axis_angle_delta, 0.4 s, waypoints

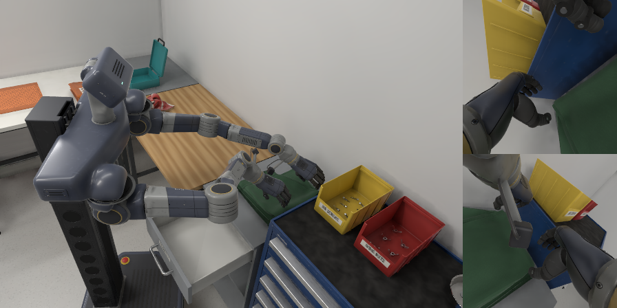R 633 14 938, 26 5 -97, 90 -38 22, 58, tips 15 11 125, 21 83 126, 4 83 126, -13 83 122, -28 85 110. L 801 99 937, 52 18 -84, -58 79 -19, 57, tips 15 -11 124, 21 -83 125, 4 -83 125, -13 -83 122, -28 -85 110. Base. Camera 309 -824 1857, 11 77 -63, 99 -8 8

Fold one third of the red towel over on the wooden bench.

right position: -8.0 1.2 7.2; rotation: -0.09 0.26 0.96 18.1; gripper: 5.8; thumb: 0.0 -0.1 0.0; index: 0.0 0.1 0.0; middle: 0.0 0.0 0.0; ring: 0.0 0.0 0.0; little: 0.0 0.0 0.0
left position: -9.6 7.5 8.2; rotation: -0.27 0.49 0.83 18.8; gripper: 5.7; thumb: 0.0 0.0 0.0; index: 0.0 0.1 0.0; middle: 0.0 0.0 0.0; ring: 0.0 0.0 0.0; little: 0.0 0.0 0.0
base: 0.0 0.0 0.0
